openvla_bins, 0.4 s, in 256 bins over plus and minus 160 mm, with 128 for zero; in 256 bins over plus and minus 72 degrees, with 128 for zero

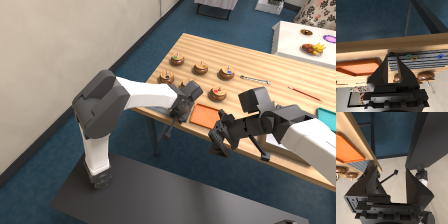R 168 114 544, -61 28 74, -49 59 -64, 75. L 58 38 733, 18 15 97, -91 -34 22, 23. Camera 1495, 0 -56 -83

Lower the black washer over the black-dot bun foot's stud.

128 128 128 128 128 128 255 128 130 130 127 127 128 80
